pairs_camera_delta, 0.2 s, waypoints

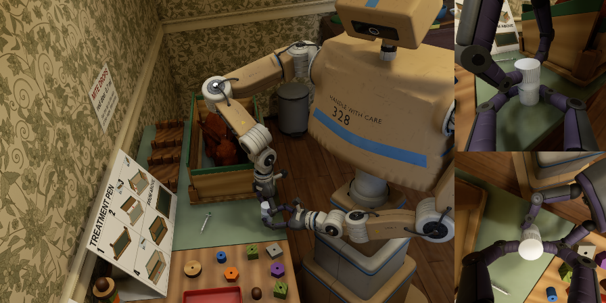R 132 195 1244, 12 78 61, 40 53 -75, 29, tips 0 -22 130, 0 23 130. L 144 218 1259, -79 -1 61, 50 -58 65, 28, tips 0 20 145, 0 -25 146. Base. Camera 984, -12 -78 -61

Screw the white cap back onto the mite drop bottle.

R: position x=+0 y=+0 z=+1 rotation rx=+2.9 ry=+18.9 rz=+14.6 grip=-15 thumb thumb_x=+0 thumb_y=+25 thumb_z=-17 index index_x=+0 index_y=-39 index_z=-30 | L: position x=-1 y=+0 z=-1 rotation rx=+0.1 ry=-0.1 rz=-0.1 grip=-15 thumb thumb_x=+0 thumb_y=-41 thumb_z=-26 index index_x=+0 index_y=+58 index_z=-45
